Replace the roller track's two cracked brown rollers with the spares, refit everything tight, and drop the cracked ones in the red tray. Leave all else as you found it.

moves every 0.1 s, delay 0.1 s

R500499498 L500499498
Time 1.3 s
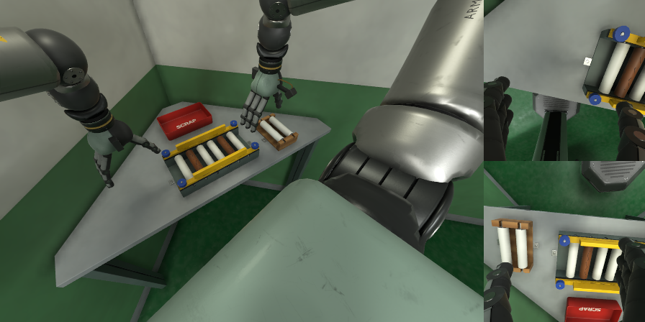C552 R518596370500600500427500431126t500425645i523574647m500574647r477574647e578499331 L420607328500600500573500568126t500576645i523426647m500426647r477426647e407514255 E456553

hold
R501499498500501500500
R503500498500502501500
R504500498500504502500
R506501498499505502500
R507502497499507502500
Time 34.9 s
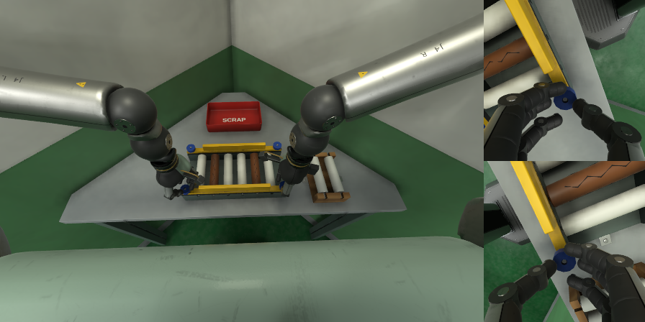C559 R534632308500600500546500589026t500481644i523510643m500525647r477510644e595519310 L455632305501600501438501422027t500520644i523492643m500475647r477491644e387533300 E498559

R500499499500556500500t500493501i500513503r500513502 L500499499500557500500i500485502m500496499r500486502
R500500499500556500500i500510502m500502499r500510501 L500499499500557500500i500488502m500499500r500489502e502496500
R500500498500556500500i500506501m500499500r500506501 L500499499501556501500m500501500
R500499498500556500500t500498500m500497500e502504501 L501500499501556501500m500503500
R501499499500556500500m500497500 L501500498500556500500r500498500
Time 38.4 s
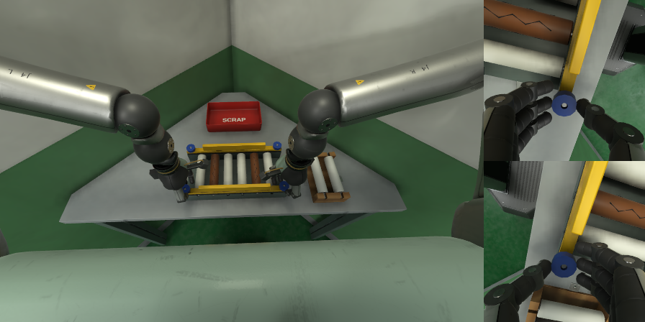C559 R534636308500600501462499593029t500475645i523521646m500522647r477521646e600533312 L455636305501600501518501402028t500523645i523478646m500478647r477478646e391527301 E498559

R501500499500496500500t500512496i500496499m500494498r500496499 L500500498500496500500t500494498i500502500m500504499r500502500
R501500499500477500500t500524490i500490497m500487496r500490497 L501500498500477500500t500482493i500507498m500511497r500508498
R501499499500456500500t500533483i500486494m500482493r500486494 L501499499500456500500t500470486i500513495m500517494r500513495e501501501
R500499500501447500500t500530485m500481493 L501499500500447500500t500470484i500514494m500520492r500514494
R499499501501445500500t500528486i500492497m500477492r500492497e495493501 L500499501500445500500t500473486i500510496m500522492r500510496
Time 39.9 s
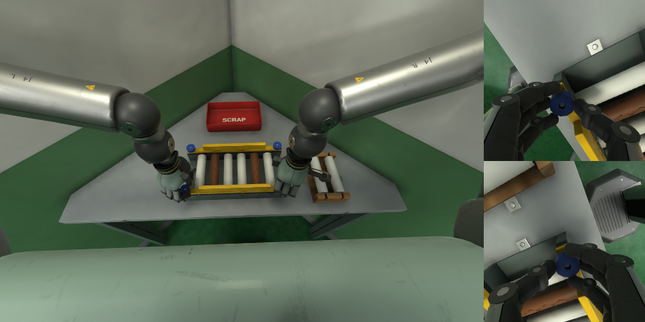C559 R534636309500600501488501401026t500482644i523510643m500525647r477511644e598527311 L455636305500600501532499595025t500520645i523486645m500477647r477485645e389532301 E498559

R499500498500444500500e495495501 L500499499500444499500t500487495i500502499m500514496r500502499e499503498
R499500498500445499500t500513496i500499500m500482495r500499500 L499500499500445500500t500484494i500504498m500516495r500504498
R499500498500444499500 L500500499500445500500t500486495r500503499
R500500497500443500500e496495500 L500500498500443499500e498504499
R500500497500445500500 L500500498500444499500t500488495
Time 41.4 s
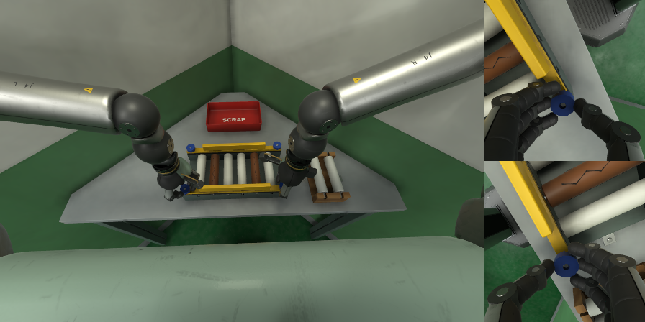C559 R534636308500600500513500599026t500479645i523514645m500523647r477514645e596523311 L454636305501600500467501406025t500520645i523486645m500477647r477485645e387536301 E498559

R500490499500488500500t500514495i500497499m500484495r500497499 L500490499t500486495i500503499m500514495r500503499
R500485499t500515495i500496499r500496499 L500485499e499488496
R501484499t500514495r500498499 L500484499t500487496i500502500m500514496
R501490499t500511496i500499500m500486496 L501489499t500489496
R500497499t500508497i500502500m500487496r500502500 L501496499500500501500t500491497i500499500m500514496r500499500
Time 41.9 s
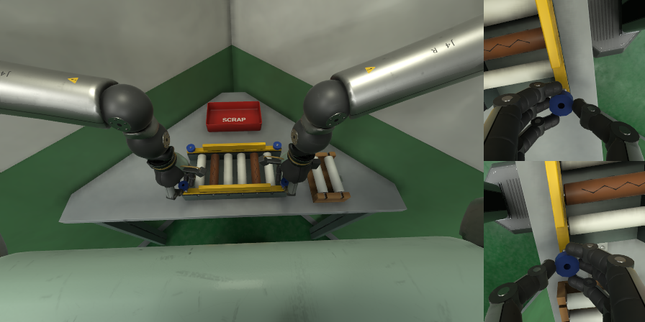C559 R534629308500600500503500600025t500481645i523510644m500524647r477510644e597518309 L454629305501600501477501403025t500518644i523488644m500476648r477488644e386530299 E498559

Rt500506498i500503501m500488497r500503501 L500499500t500494498i500498501m500513497r500498501
Rt500505499i500503501 L500499500500500500500t500495499i500497501m500512497
R499498500500501500500t500505499m500487496r500502501 L500499500t500496499r500497501
R497494506501505500500m500485496 L502495507500504500500t500497499
R494492517501509500500m500486496 L505492517500508500500t500497499i500498501m500511497
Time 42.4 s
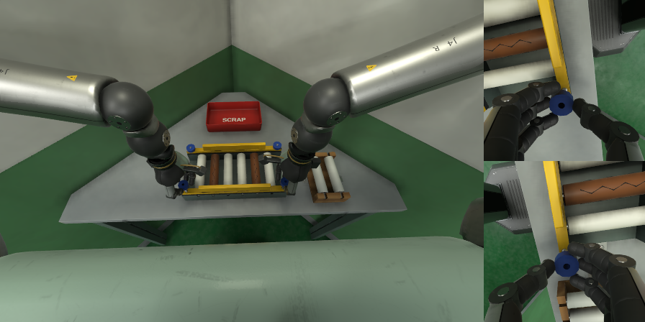C559 R534628309500600501506499600026t500480645i523513645m500523647r477513645e597518309 L455628306501600501474501403025t500519645i523486645m500476648r477485645e387529299 E498559

R490494531500516500500m500489497 L508494532500514500500t500497499m500510497r500498501
R487497543500522500500t500506498e484500508 L511497544500518500500m500511497
R485499549500525500500t500505498i500501500m500490497r500501500 L513499550500521500500t500495498
R484500548500526500500i500502501 L513499549501521500500t500494498i500501500m500512497r500501500e525497515
R484499547500526500500m500491498r500501501 L513499547501521500500t500493498m500511497e526495514
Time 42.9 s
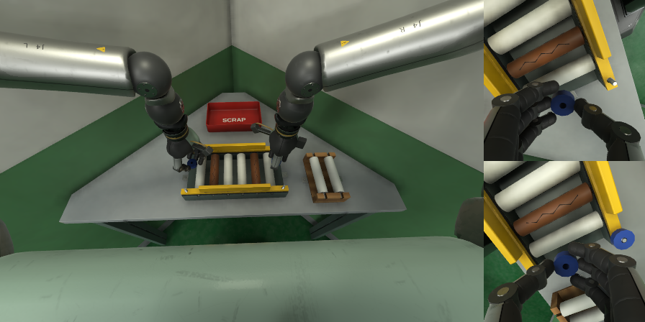C559 R527627331500600500544500590027t500479645i523514645m500523647r477514645e589519313 L461627329501600500445500417025t500521645i523485646m500478647r477484646e396528305 E498559

R484498547501525500500t500507498i500500501m500488497 L513498548501521500500e529496515
R484498547501525500500t500510497i500498499m500487496r500499500 L512498548501521500500e531498515
R484499548501526500500 L513499549501521500500m500510497e534500515
R484500548501525500500t500508497i500499499m500489496 L513500548500521500500t500494498e537501514
R485503546501524500500t500507498m500489497 L512503546500520500500i500499500e538503513
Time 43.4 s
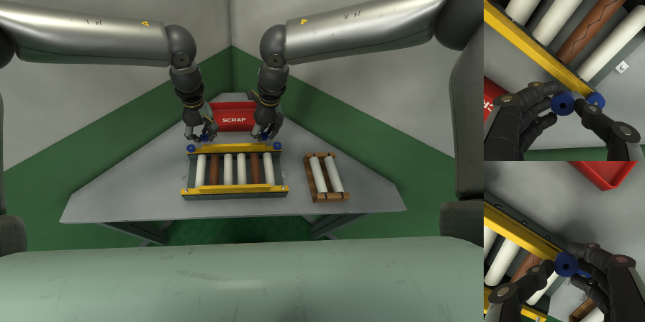C559 R519627355501600500578500562026t500479645i523513645m500523647r477514646e577523318 L467627353501600500419501441025t500520645i523485646m500478647r477485646e410526311 E498559

R489515535501518500500t500506498i500501500m500490497r500501500 L509515535501515500500t500495499m500509498r500499500
R494530521501511500500m500488496 L506529521501510500500
R497539509501506501500 L503538509
R499540502t500508498m500487496r500499500 L501540502m500509497
R501534499501500500500t500510497i500499500m500486496r500498499 L500535498
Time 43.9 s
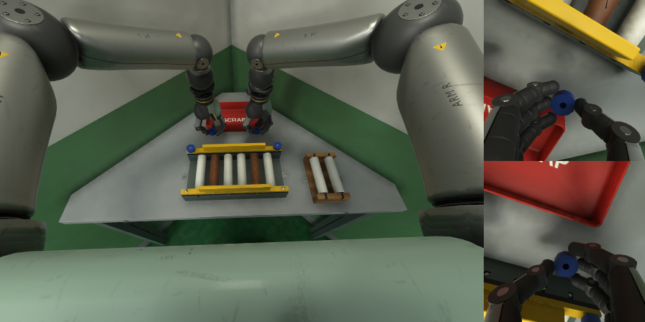C559 R515643369500600500591500541026t500479645i523514645m500523647r477514645e563537322 L471643367501600500409500459026t500521646i523485646m500478648r477484646e425537317 E498559

R500527498t500511496i500498500r500497499 L500528498i500499500
R500520498 L500520498t500495499m500508498
R500515498t500509497i500499500m500487496r500499500 L500515498
R500507499t500508498m500488497r500501500 L500507499t500495498
Rt500507498i500501500
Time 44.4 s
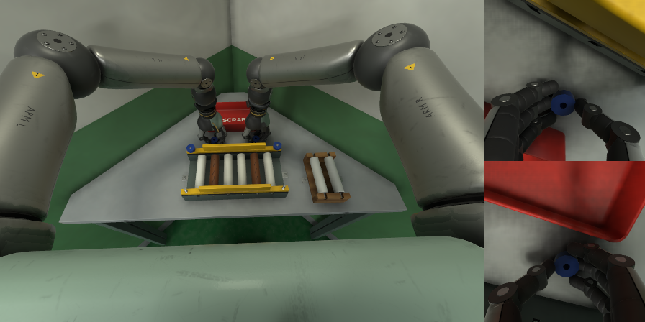C559 R515653369500600501591499542026t500480645i523512645m500523647r477512645e561544323 L471653367501600500409501459026t500521646i523484646m500478648r477484646e426544318 E498559

hold
Rt500506499m500489497r500501501 Lt500495498m500510497
R501500499t500504499m500491498 Lt500495499i500501500m500508498
Rt500502499m500497499r500499500 Lt500498500m500503500
R501500499t500500499m500501500r500500499 L501499499t500501500i500499500m500499500
R502500500 L502499500r500499500
R503499500t500499500i500501500m500501500r500502500 L502499500t500501500i500498500m500499500r500498500
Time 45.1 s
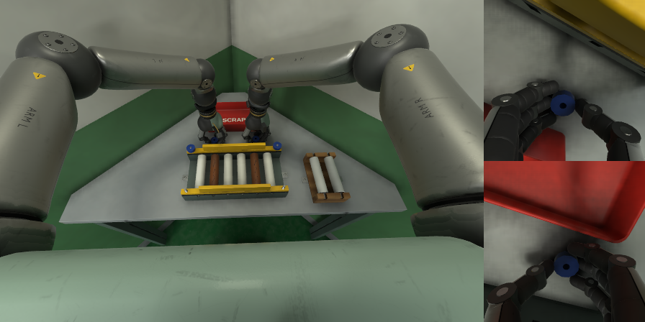C559 R515653370500600501591499542029t500479645i523513645m500525647r477513645e562544323 L471653368501600500409501459028t500522646i523484646m500476648r477484646e427544318 E498559

R503498500t500499500i500502500m500501500 L502499500t500501500i500498500m500499500
R502496500t500497500i500504500m500503500r500504500 L503496499t500503500i500496500m500497500r500496500
R501485499t500494500i500509501m500505500r500508501 L502485499t500507499i500493500m500495499r500493500e503490500
R500472498t500495500i500509501m500503499r500509501 L500471499t500505499i500493500m500497499e501482499
R500459498i500508501m500500499r500508501 L499459498m500500499e497475497
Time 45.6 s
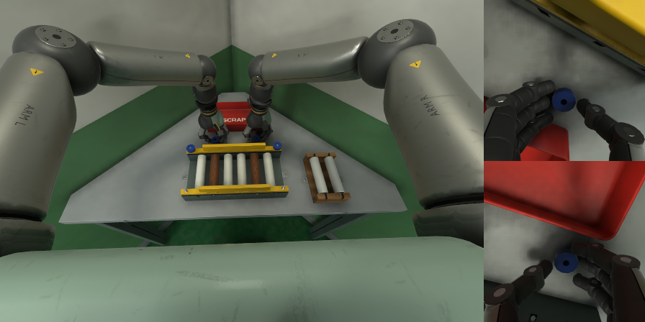C559 R516648370500600501591499542037t500474645i523521646m500529647r477520645e563540322 L472648368501600500409501459037t500527645i523477646m500472647r477477646e427540318 E498559

R501452496500501500500m500498499r500505501 L499452496500502500500t500501500r500497501
R503453489500508500500m500497500 L497454489500508500500m500502500
R505459480499517500500 L496459480499517500500
R509478466498529500500 L493478465499530500500
R512493456498540500500 L490493455499540500500e477481488
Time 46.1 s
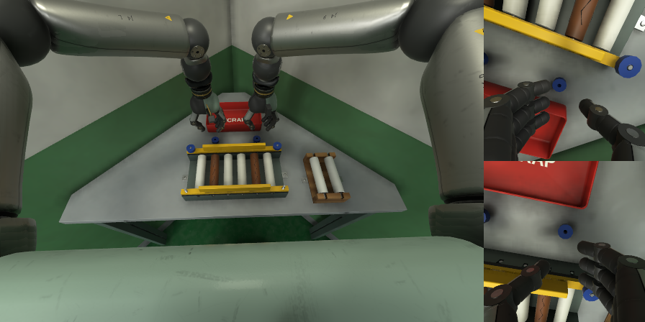C559 R518627361500600500599500517036t500473645i523525646m500526647r477525646e574528320 L470627359501600500401501484036t500528645i523475646m500474647r477474647e418524313 E498559

R513500451498545499500e529500493 L489500450498545500500e478483487
R513501449498547499500e526497492 L489500448498546499500t500499500e479485487
R513500449498546499500e523494491 L489501448498545499500e480488488
R513500450498545499500e521496492 L489501450498545498500e483489488
R513501449498546499500e521502492 L489501450498545498500
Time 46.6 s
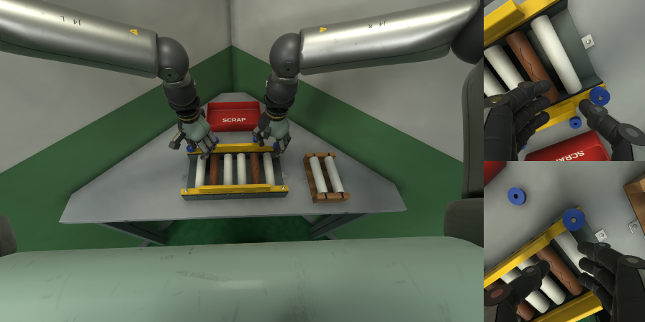C559 R525627335500600498578498438035t500473645i523525646m500526647r477525646e589526315 L464627332501600497423503564035t500527645i523475646m500474647r477474647e406516306 E498559

R513501450498547499500e518500492 L489501449498545498500e480498489
R513501451497545498500e514496492 L489501450498545498500e478506491
R511502454497542498500e512500494 L490502454499542498500
R509513465498533498500e508511499 L492513464499532498500e489512498
R506524478499521499500e502518504 L495523477499520499500e493526506
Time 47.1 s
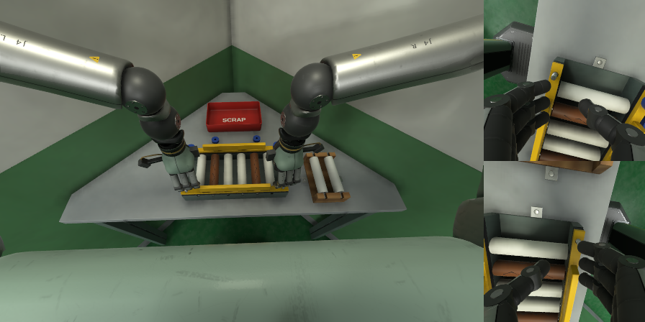C559 R531630311500600495512495401035t500473645i523525646m500526647r477525646e597527312 L458630308501600494489506599035t500527645i523475646m500474647r477474647e396517302 E498559

R503528490499510499500 L498528490499509500500e498529510
R500526498 L500526498e503524510
R499521500 L500521500500500500500e501523507
R500514499e501517502 L500514499e497523504
R500507498e504514501 L500507498e495515501
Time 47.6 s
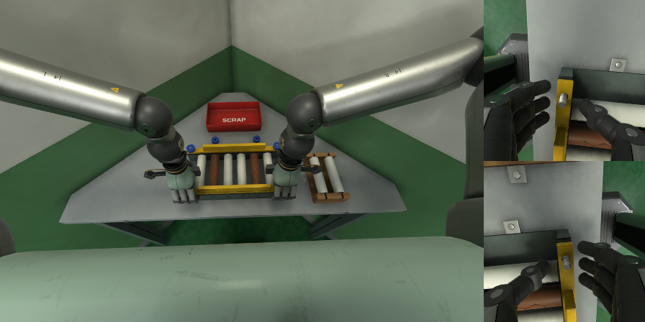C559 R531642308501600494504494400035t500473645i523525646m500526647r477525646e595535314 L458642305501600493497507600035t500527645i523475646m500474647r477474647e396528305 E498559

hold
hold
hold
R500500498499500500500t500504500i500497500m500496500r500497500 L500500499500500501500t500497500i500503501m500504500r500504500
Rt500507500i500494500m500493500r500494500 L500501498t500493500i500506501m500507500r500508500
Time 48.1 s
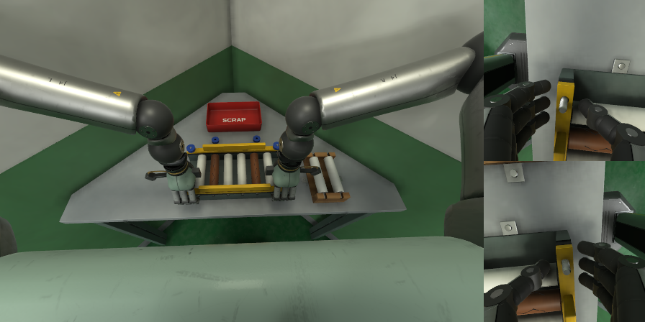C559 R531644308501600493504493400034t500473645i523525646m500525647r477524646e596539315 L458643306501600493497507600034t500527645i523475646m500475647r477475647e395532305 E498559

Rt500510500i500491500m500490500r500490500 L500500498t500490500i500509500m500510500r500511500
Rt500505500i500496500m500494500r500495500 Lt500495500i500506500m500506500r500506500
Rt500505500i500496500m500494500r500495500 Lt500495500i500506500m500506500r500505500
Rt500501500i500500501m500499500r500499500 Lt500497499i500502499m500502499r500503499
Rt500509497i500496499m500495498r500496499 Lt500487495i500507497m500507497r500508497
Rt500519492i500490497m500490496r500490497 Lt500478490i500511495m500512495r500512495
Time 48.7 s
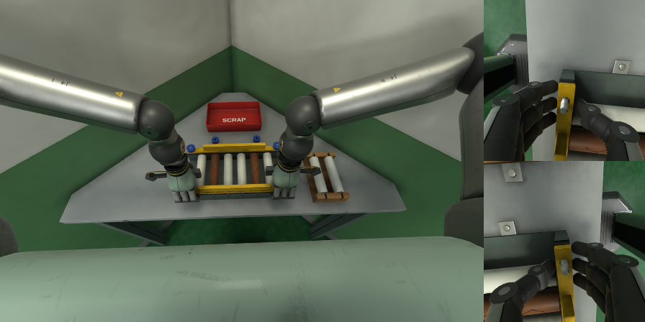C559 R531644308501600493504493400017t500481645i523517647m500516647r477516646e596539315 L458644305500600493497507600016t500518645i523484646m500485647r477485647e395532306 E498559

Rt500526486i500486494m500485494r500486494 Lt500476489i500512496m500513496r500513495
R500498498t500523488i500488495r500487495 L500498499t500477489i500512496m500513496r500514495
R500493498498500500500t500522489i500488496 L500493499498500500500m500513495
R500486499497500500500t500521490i500489496 L500486499497500500500t500479490r500513495
R500478499497500500500m500487495 L500478499498500500500t500481491i500511496m500512495r500512495
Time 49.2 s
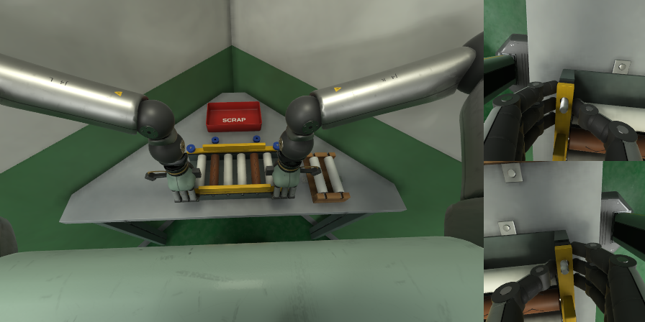C559 R531642308501600491504491400012t500485644i523515646m500515646r477515646e597537314 L457642305500600491497509600012t500515644i523485646m500486646r477486646e395531305 E498559

R501473501t500520490 L500473501t500482492i500510497m500511496
R500473511t500520491 L500474510t500483492i500509497m500510496r500511496
R499479522 L500479523
R498488537e494490501 L499488537499500501500t500484493e508491502
R498496546e489495504 L499496546m500509496r500510496e513495507
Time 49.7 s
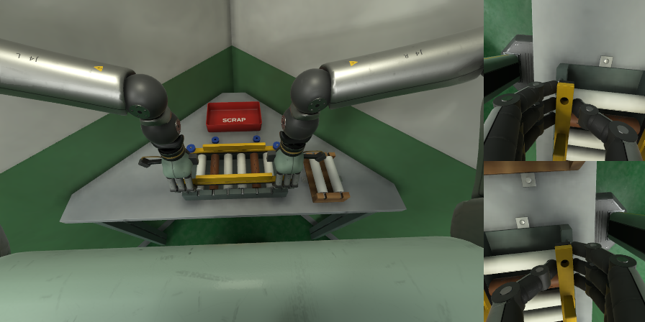C559 R531630315501599489504489401012t500485644i523515646m500515646r477515646e597530313 L457630313500600490497510599013t500516644i523485646m500486646r477486646e395524303 E498559

R498499549e486498506 L499499549e515499509
R498500548e483500508 L499499549e517501510
R497499548t500519492i500490497m500488496r500489496e480501509 L499498548e519502511
R497499548e476501510 L500498548e522502512
R497499547 L500499548e525503513
